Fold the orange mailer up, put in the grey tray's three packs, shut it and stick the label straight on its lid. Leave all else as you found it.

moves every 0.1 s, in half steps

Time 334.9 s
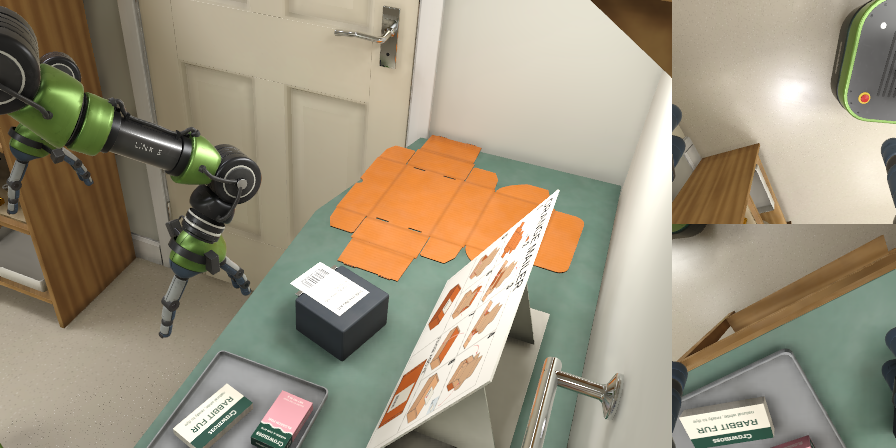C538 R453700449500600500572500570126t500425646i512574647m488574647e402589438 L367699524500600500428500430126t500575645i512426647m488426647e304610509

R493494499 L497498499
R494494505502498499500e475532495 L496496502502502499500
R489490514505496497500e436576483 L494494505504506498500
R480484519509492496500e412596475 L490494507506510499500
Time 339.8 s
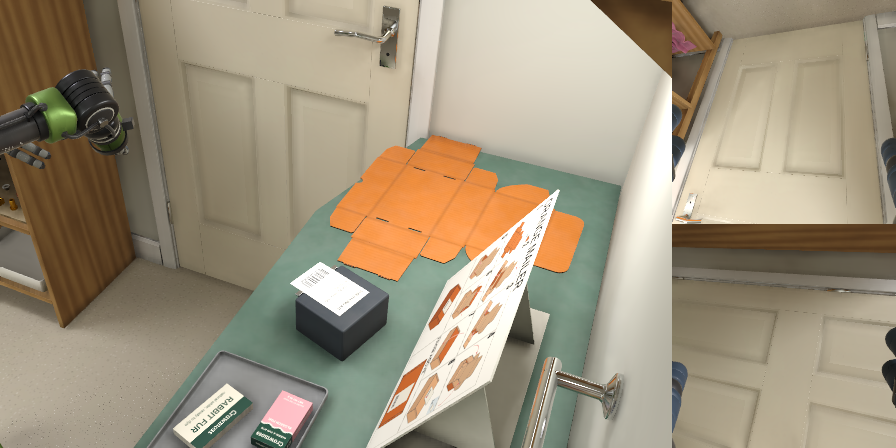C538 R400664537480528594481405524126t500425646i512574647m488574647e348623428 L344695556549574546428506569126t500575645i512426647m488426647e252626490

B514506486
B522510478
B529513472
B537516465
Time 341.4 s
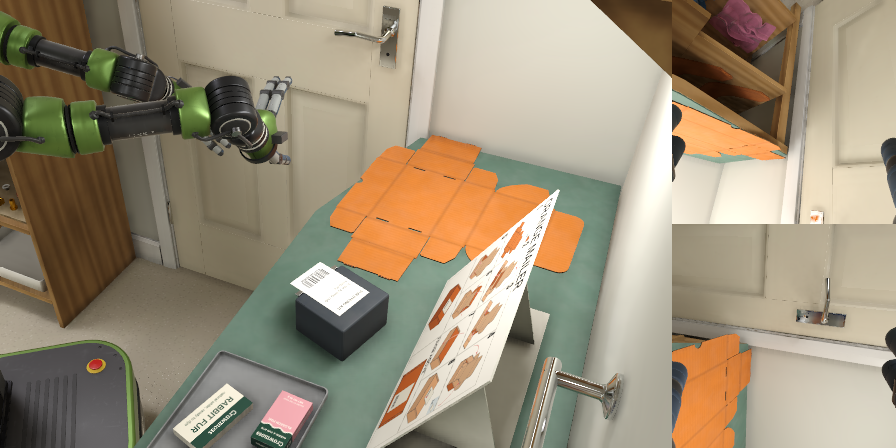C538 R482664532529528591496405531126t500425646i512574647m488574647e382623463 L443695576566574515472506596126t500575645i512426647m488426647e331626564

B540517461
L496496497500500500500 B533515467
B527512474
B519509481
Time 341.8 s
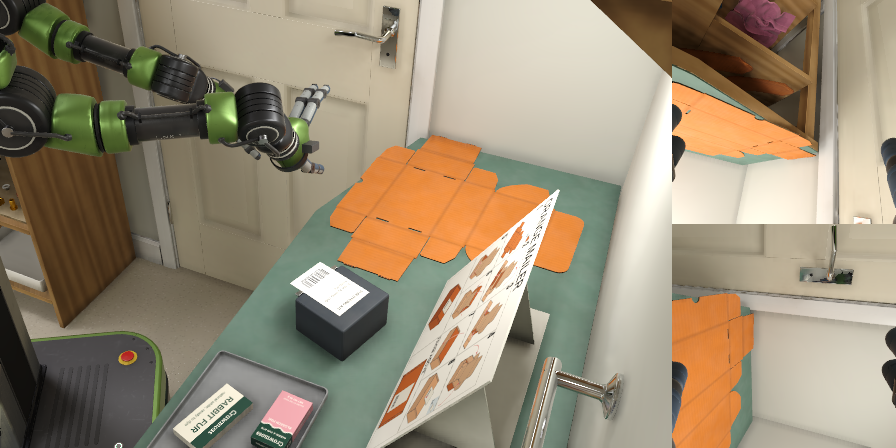C538 R497664525539528588499405531126t500425646i512574647m488574647e390623467 L463695573567574508482506598126t500575645i512426647m488426647e349626574

B511505489
B504503495
B504506494
B507513486
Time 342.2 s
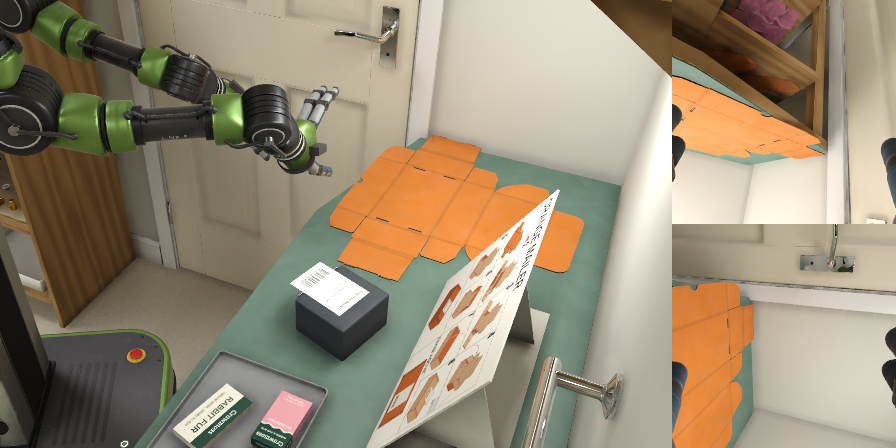C538 R500664524541528587500405531126t500425646i512574647m488574647e392623468 L467695572567574506484506599126t500575645i512426647m488426647e354626576

B512522477
B516531468
B521539460
B526545453
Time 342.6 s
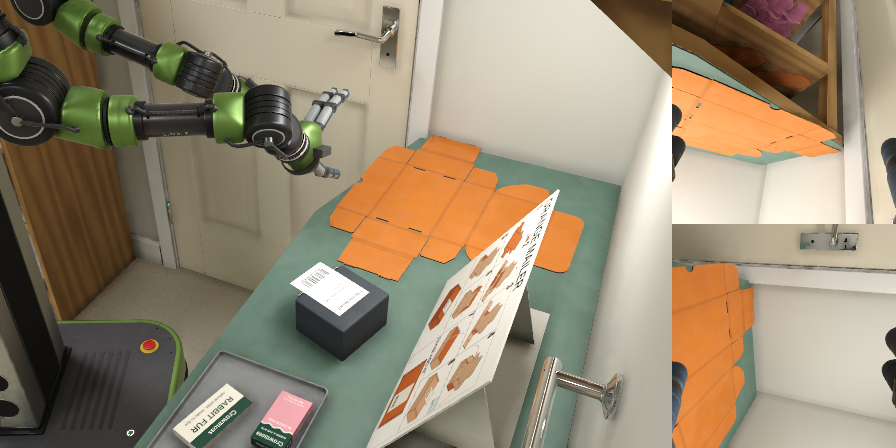C538 R504664522547528584502405531126t500425646i512574647m488574647e393623477 L475695573567574501492506599126t500575645i512426647m488426647e365626587

B529550448
B531554443
B533557439
B535559436
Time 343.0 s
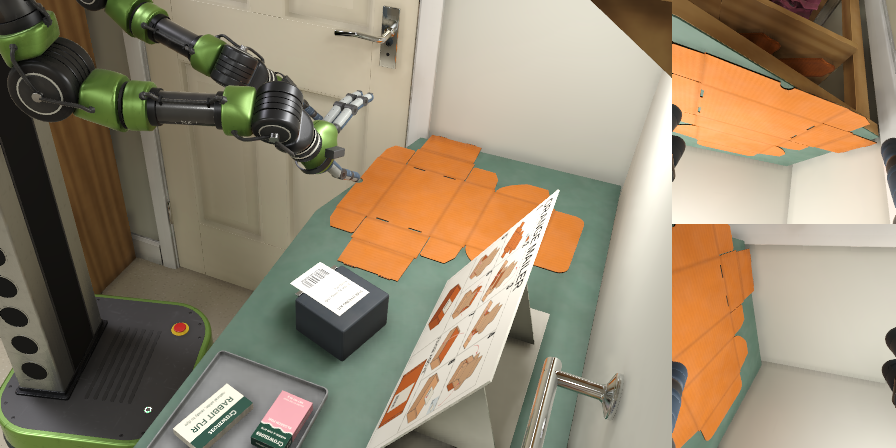C538 R515664519562528574508405530126t500425646i512574647m488574647e397623493 L496695575566574489510506599126t500575645i512426647m488426647e387626607

B536560435
B536560436
B534558437
B532556440
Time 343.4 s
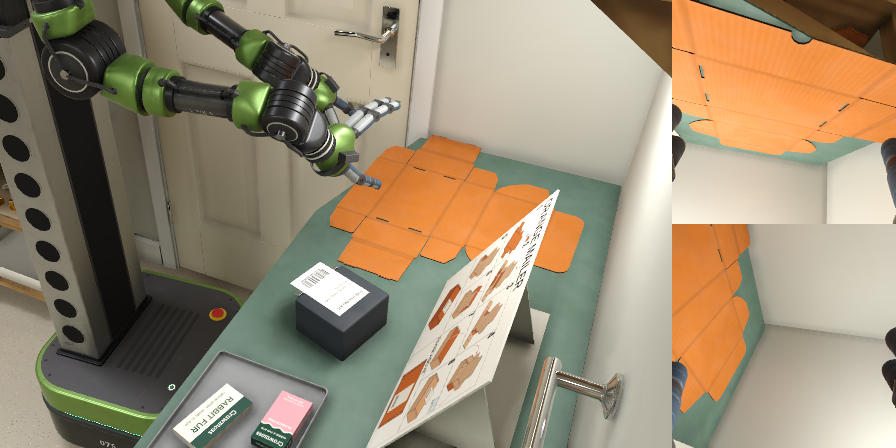C538 R526664513575528560513405528126t500425646i512574647m488574647e404623510 L517695572563574476529506596126t500575645i512426647m488426647e417626623

B530552444
B527547450
B524541456
B519535464
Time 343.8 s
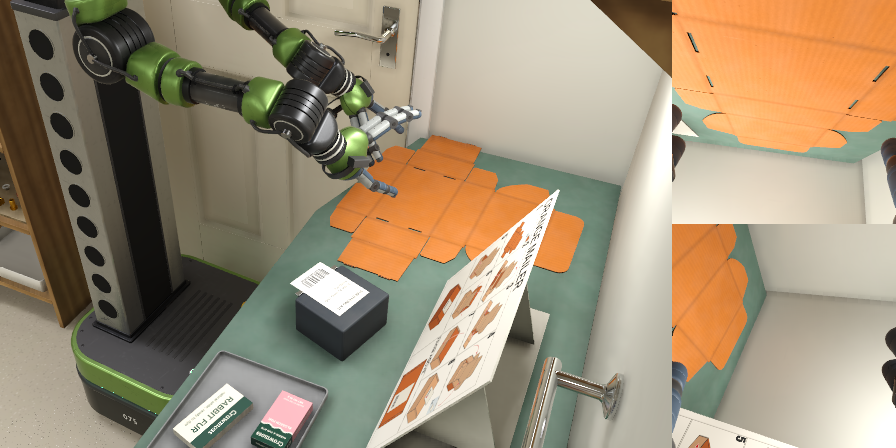C538 R533664507583528548517405526126t500425646i512574647m488574647e412623523 L533695566558574467543506590126t500575645i512426647m488426647e442626633

B515527472
B510518480
B505510489
hold
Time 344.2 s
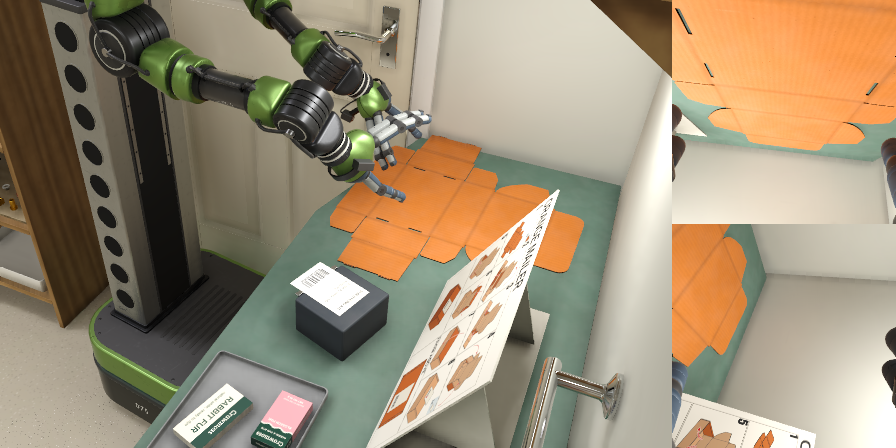C538 R536664505586528543519405525126t500425646i512574647m488574647e416623527 L540695563556574463549506587126t500575645i512426647m488426647e452626635

hold
hold
hold
hold
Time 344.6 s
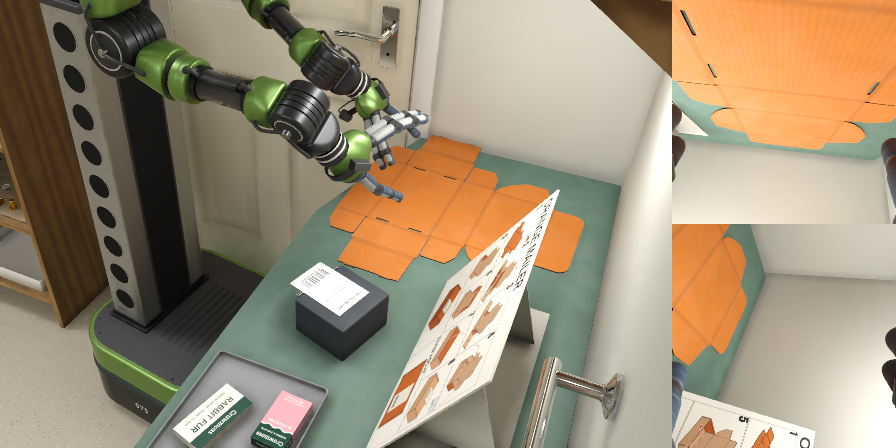C538 R535664504586528543519405524126t500425646i512574647m488574647e416623527 L539695563557574464549506587126t500575645i512426647m488426647e452626635

hold
hold
hold
hold
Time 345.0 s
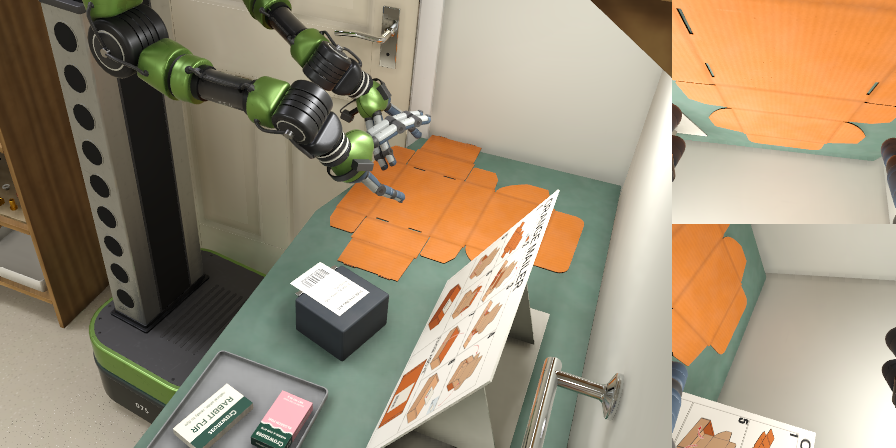C538 R535664504586528543519405524126t500425646i512574647m488574647e416623527 L540695563556574464549506587126t500575645i512426647m488426647e452626635

hold
hold
hold
hold
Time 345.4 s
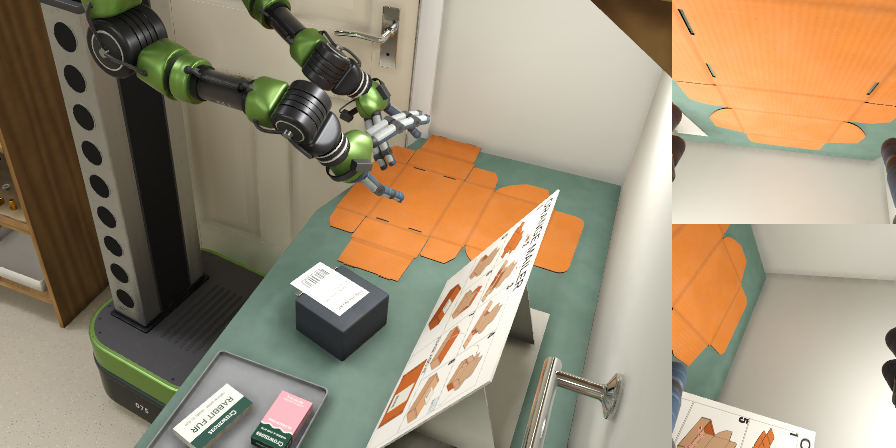C538 R535664504586528543519405524126t500425646i512574647m488574647e416623527 L539695563556574464549506587126t500575645i512426647m488426647e452626635

R498508501e502510499 L498508501e502510499
R498524501e502526499 L498524501e502526499
R496544502e502542499 L498544501e501542497
R498556501e502550499 L498556501e503550496
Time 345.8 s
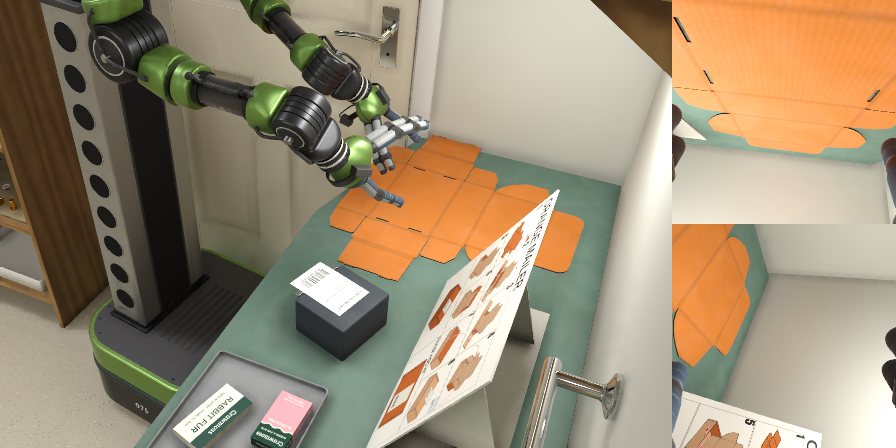C538 R535668504586528543519405525126t500425646i512574647m488574647e416626527 L539699563556574464549506587126t500575645i512426647m488426647e453629635

R498560501e502552499 L498560501e503552496
R498556501e502552499 L498556501e501552497
R499548503e502552499 L498548501e500552500
R499534503e500548500 L499534503e499548503
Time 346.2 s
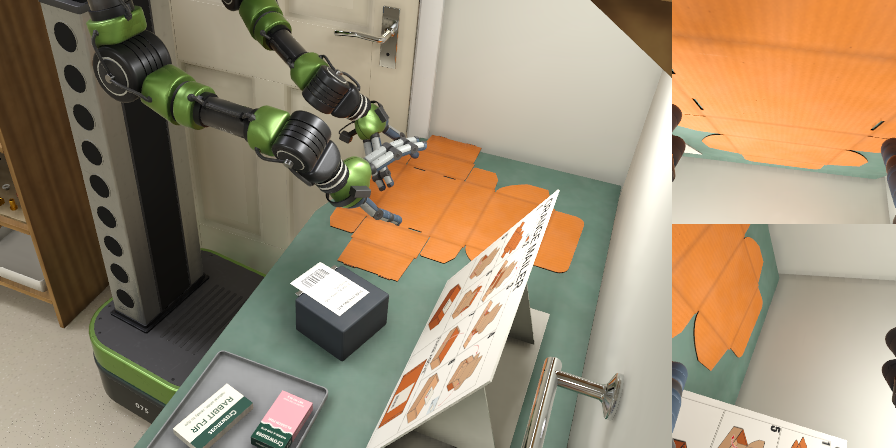C538 R535678504586528543519405524126t500425646i512574647m488574647e416636527 L539709563556574463549506587126t500575645i512426647m488426647e453638635

hold
hold
L498500501
R498500501
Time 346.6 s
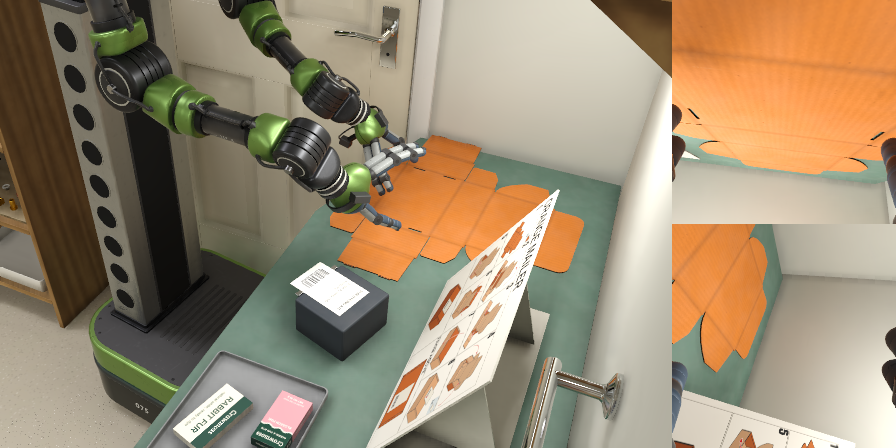C538 R535680504586528543519405524126t500425646i512574647m488574647e416639528 L539711563556574464549506587126t500575645i512426647m488426647e452642636

hold
hold
L496516496
L492530493
L492530493
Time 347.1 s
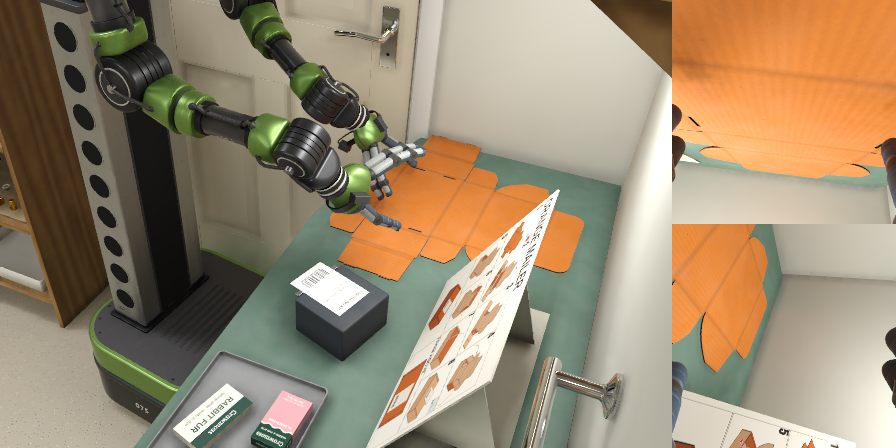C538 R535680504586528543519405524126t500425646i512574647m488574647e416639527 L539714562556574464549506587126t500575645i512426647m488426647e453642635

hold
hold
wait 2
L498502501
L498506501
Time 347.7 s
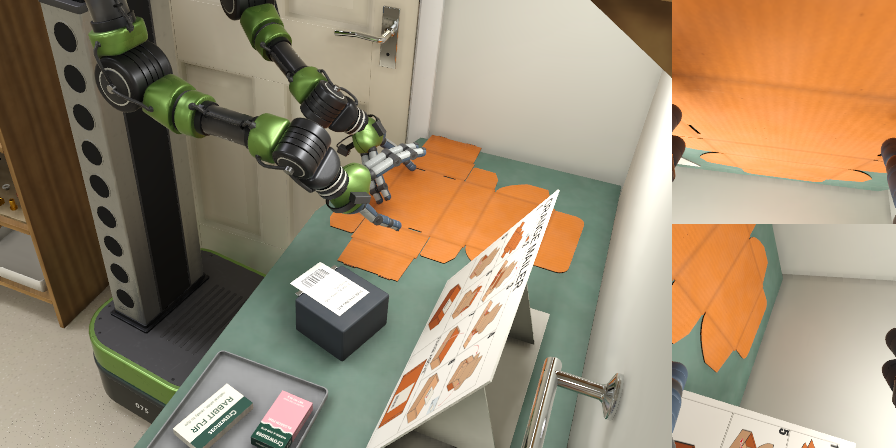C538 R535680504586528543519405524126t500425646i512574647m488574647e416639527 L538716562556574464549506587126t500575645i512426647m488426647e454642634

L498508501
L498510501
L498510501
L498512501
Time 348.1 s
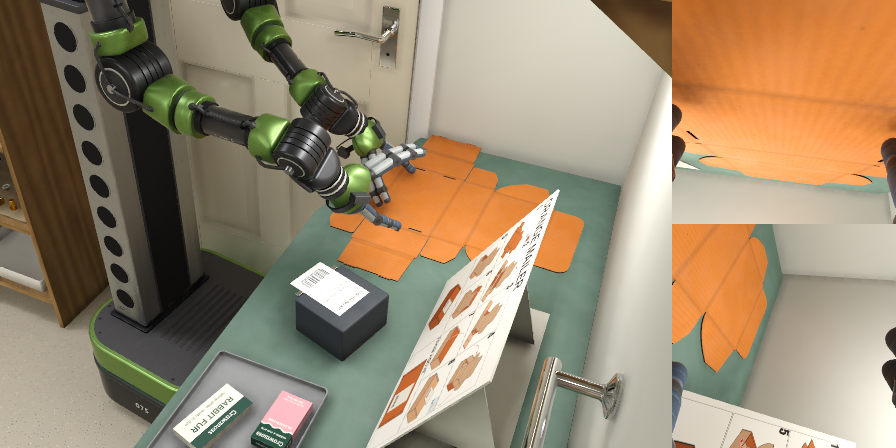C538 R535680504586528543519405524126t500425646i512574647m488574647e416639527 L538718562556574464549506587126t500575645i512426647m488426647e454642633

L500512500
L500512500
L499512503
L499510503
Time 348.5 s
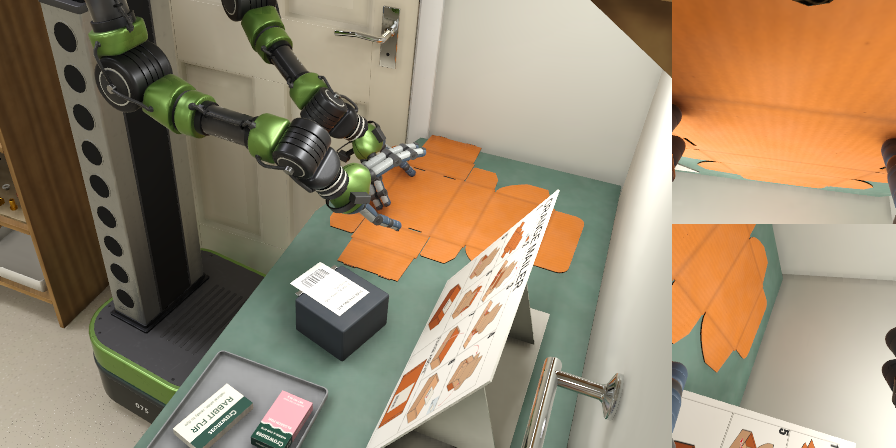C538 R535680504586528543519405524126t500425646i512574647m488574647e416639527 L538720561557574464549506587126t500576645i512426647m488426647e455642632

L499498503
hold
hold
hold
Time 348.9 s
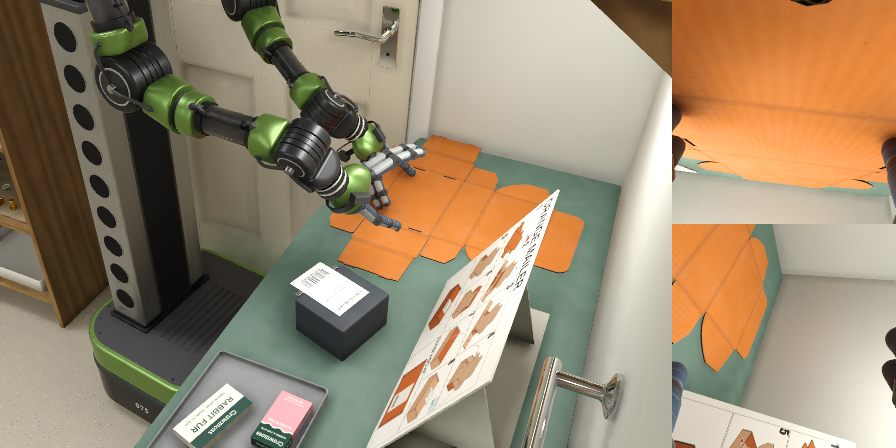C538 R535680504586528543519405524126t500425646i512574647m488574647e416639527 L539720562557574464549506587126t500575645i512426647m488426647e455642632

hold
hold
R501502497 L504494500498500496500
R506506495 L512488496495500494500t500499500
R509510491 L521492494494500492500
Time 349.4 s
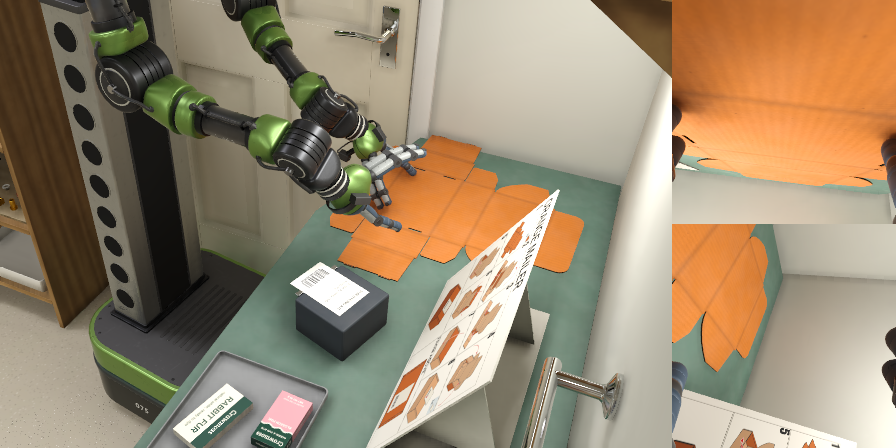C538 R536681504586528543519405524126t500425646i512574647m488574647e416639527 L539719562558573463549506587126t500575645i512426647m488426647e455642632

R509510491 L524498490493502490500t500500501
R509510491 L519508493t500501500
R509510491 L510514497
R509510491 L504512500
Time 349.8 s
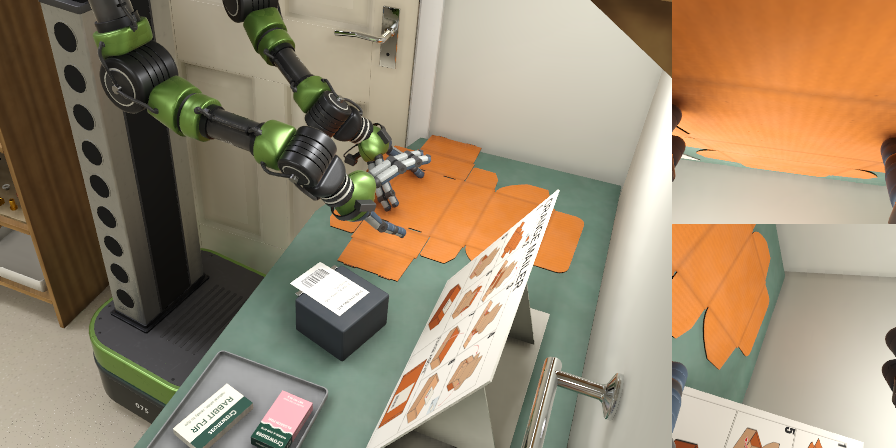C538 R538683502586528543519405524126t500425646i512574647m488574647e419638526 L543719560560569460550506587126t500575646i512426647m488426647e456642631

R509510491 L497508499
R510512493 L484508495t500499500
R512512492 L464506491498502501500
R512512492 L444506499499504503500
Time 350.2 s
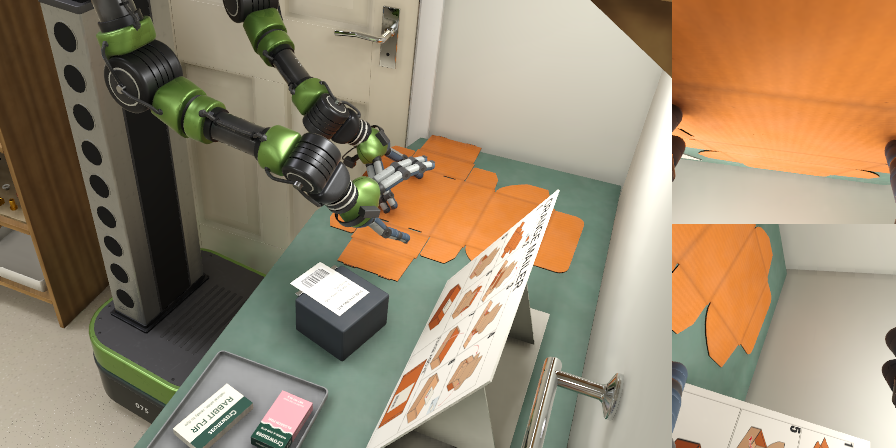C538 R540685501586528543519405524126t500425646i512574647m488574647e422637524 L541720559561569460550506587126t500578644i512426647m488426647e456642630

R511510490 L426506512t500497501
R507510492 L418506527501506502500t500496502
R507508492 L416506537499508503500t500496502
R509510491 L432506538499512503500t500496502
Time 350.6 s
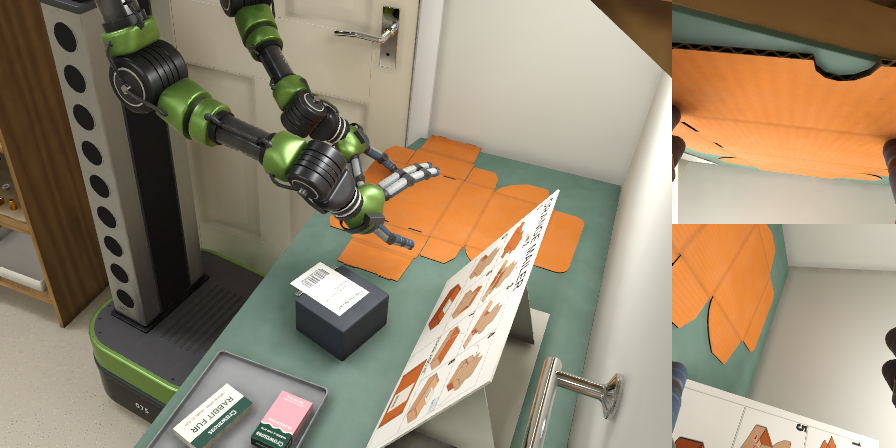C538 R541687499586528543519405524126t500425646i512574647m488574647e424636522 L529720561560569459553505585126t500576645i512425646m488426647e451642639

R511510490 L451506531499514503500
R511512490 L473506522499516503500
R511510490 L486506516499516503500
R507514492 L492506511499516503500
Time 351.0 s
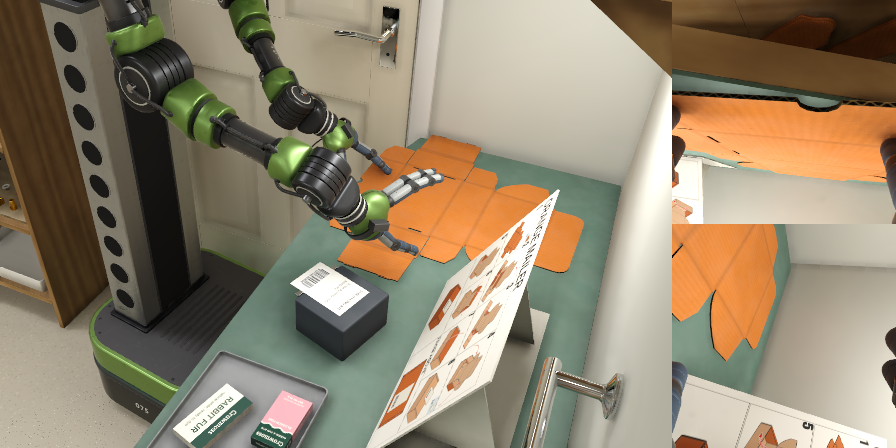C538 R543689497586528543519405524126t500425646i512574647m488574647e427635520 L523720565556569453560505580126t500575646i512425646m488426647e448641646

R504520496 L495506509499514503500i500501501
R504526498
R504530498 Li500502501
R502532499
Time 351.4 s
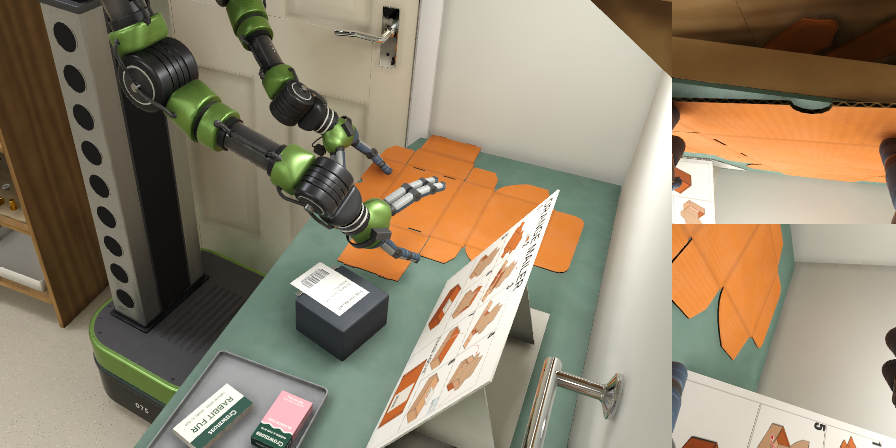C538 R544693496586528543519405524126t500425646i512574647m488574647e430634519 L522720566553569451565505576126t500574646i512425647m488426647e447640648

R502532499 Lt500499500
R502520499 Li500503500
R500510500 Li500503501
hold
